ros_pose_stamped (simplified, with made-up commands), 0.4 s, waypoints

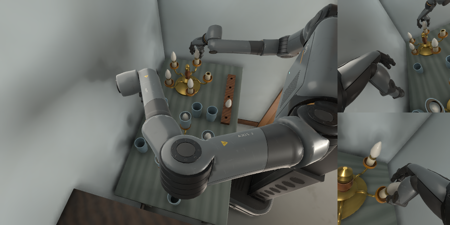R 582 -363 175, -1 -2 -100, 92 -39 0, 43, tips 17 17 123, 26 77 125, 6 76 124, -13 41 65. L 630 136 364, 0 0 -100, -62 78 0, 76, tips 16 0 124, 28 -93 125, 6 -93 125, -13 -40 67. Base. Camera 252 500 1018, 30 -42 -86, -89 -46 -8
right_pose: {position: {x: 0.5820, y: -0.3629, z: 0.1746}, orientation: {x: 0.833, y: 0.553, z: -0.008, w: 0.005}}
right_gripper: {position: 0.0430}
right_thumb: {thumb_x: 0.0165, thumb_y: 0.0170, thumb_z: 0.1234}
right_index: {index_x: 0.0262, index_y: 0.0767, index_z: 0.1248}
right_middle: {middle_x: 0.0056, middle_y: 0.0764, middle_z: 0.1243}
right_ring: {ring_x: -0.0132, ring_y: 0.0408, ring_z: 0.0647}
left_pose: {position: {x: 0.6296, y: 0.1360, z: 0.3640}, orientation: {x: 0.329, y: -0.944, z: 0.002, w: 0.001}}
left_gripper: {position: 0.0761}
left_thumb: {thumb_x: 0.0163, thumb_y: -0.0003, thumb_z: 0.1235}
left_index: {index_x: 0.0278, index_y: -0.0927, index_z: 0.1249}
left_middle: {middle_x: 0.0056, middle_y: -0.0930, middle_z: 0.1249}
left_ring: {ring_x: -0.0131, ring_y: -0.0402, ring_z: 0.0666}
base: {forward: 0.0000, left: 0.0000, turn_left: 0.000}

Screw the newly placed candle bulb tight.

right_pose: {position: {x: 0.5808, y: -0.3637, z: 0.1747}, orientation: {x: 0.588, y: 0.809, z: -0.003, w: 0.005}}
right_gripper: {position: 0.0431}
right_thumb: {thumb_x: 0.0160, thumb_y: 0.0167, thumb_z: 0.1234}
right_index: {index_x: 0.0267, index_y: 0.0771, index_z: 0.1248}
right_middle: {middle_x: 0.0056, middle_y: 0.0761, middle_z: 0.1243}
right_ring: {ring_x: -0.0133, ring_y: 0.0407, ring_z: 0.0664}
left_pose: {position: {x: 0.6302, y: 0.1361, z: 0.3638}, orientation: {x: 0.329, y: -0.944, z: 0.002, w: 0.001}}
left_gripper: {position: 0.0759}
left_thumb: {thumb_x: 0.0165, thumb_y: -0.0003, thumb_z: 0.1235}
left_index: {index_x: 0.0278, index_y: -0.0924, index_z: 0.1248}
left_middle: {middle_x: 0.0056, middle_y: -0.0925, middle_z: 0.1249}
left_ring: {ring_x: -0.0133, ring_y: -0.0399, ring_z: 0.0662}
